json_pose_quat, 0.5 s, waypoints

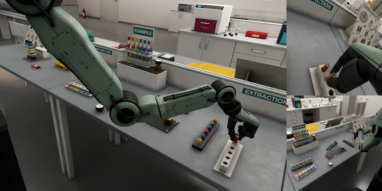R 667 -370 73, 4 -2 -100, 84 -55 5, 1, tips 21 42 149, 22 71 150, 8 53 84, -13 49 74. Base. Camera -93 -591 587, 61 65 -45, 75 -66 5
{"arm": {"position": [0.667, -0.370, 0.073], "rotation": [0.019, 0.879, 0.476, 0.013], "gripper": 0.001, "thumb": [0.021, 0.042, 0.149], "index": [0.022, 0.071, 0.150], "middle": [0.008, 0.053, 0.084], "ring": [-0.013, 0.049, 0.074]}, "base": [0.000, 0.000, 0.000]}

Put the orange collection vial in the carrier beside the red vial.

{"arm": {"position": [0.667, -0.370, 0.066], "rotation": [0.020, 0.879, 0.476, 0.013], "gripper": 0.000, "thumb": [0.021, 0.044, 0.149], "index": [0.022, 0.069, 0.150], "ring": [-0.013, 0.049, 0.075]}}
